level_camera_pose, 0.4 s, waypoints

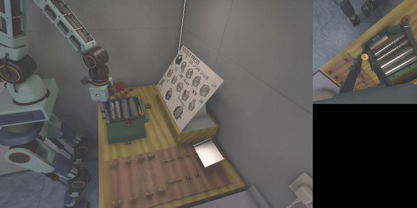R -201 524 564, 0 100 0, 11 0 99, 24. Base. Camera 700, 3 62 79, 100 -4 0
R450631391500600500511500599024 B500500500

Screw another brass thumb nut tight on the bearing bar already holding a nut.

R449631391500600500455500589039
